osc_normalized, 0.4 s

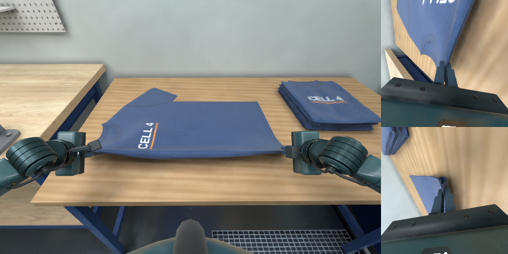R 479 -306 857, 68 -1 -73, -73 0 -68, 5. L 477 314 857, 68 0 -73, -73 -1 -68, 4. Base. Head 0 42. Camera 113 0 1289, 74 0 -67, 0 -100 0

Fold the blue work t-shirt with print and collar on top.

[-0.143, -0.003, -0.091, -0.009, -0.030, 0.002, 0.92, -0.142, -0.001, -0.090, -0.003, -0.032, -0.005, 0.96, 0.000, 0.000, 0.000, 0.000, 0.000]
